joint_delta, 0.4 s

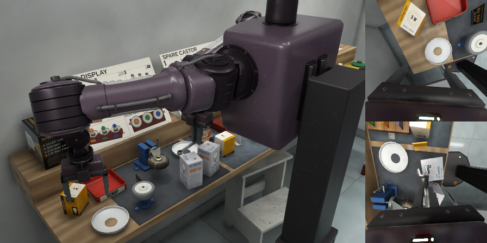R joints 88 25 -109 111 -72 -9 80, 373 -67 160, 0 -1 -100, -100 -9 0, 13. L joints 99 73 -123 106 -66 -4 -89, 405 379 153, -1 0 -100, -50 -86 0, 97. Torso joints 900. Base. Camera -343 743 810, 62 -63 -47, -72 -69 -1

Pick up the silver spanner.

R469282525274495544472487 L500500500501500500501500 B500500500
